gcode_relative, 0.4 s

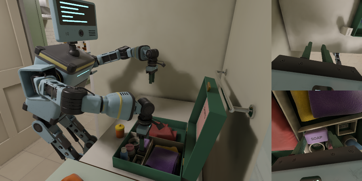R 620 -301 850, 0 1 -100, -20 -98 -1, 70. L 614 193 1024, 0 0 -100, -35 -94 0, 31. Base. Camera 689 -949 1389, -16 92 -36, 99 17 0

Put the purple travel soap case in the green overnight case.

T1 G91 G1 X0.0 Y0.1 Z-8.5 A0.0 B0.0 C0.0 S66.7
